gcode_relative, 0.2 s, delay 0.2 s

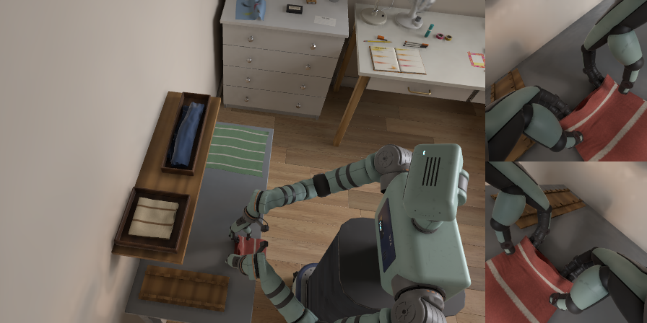R 525 -50 829, -24 22 -95, 96 20 -19, 26, tips 13 20 104, 18 59 105, 4 58 105. L 523 38 829, -22 -23 -95, -97 14 19, 25, tips 13 -20 104, 18 -58 105, 3 -58 105. Base. Camera 515 457 2111, 3 -55 -83, -99 -11 4

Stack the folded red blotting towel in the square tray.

T1 G91 G1 X3.4 Y-0.5 Z-0.8 A0.0 B0.0 C0.0 S24.7
T2 G91 G1 X3.6 Y-0.4 Z0.5 A0.0 B0.0 C0.0 S24.7
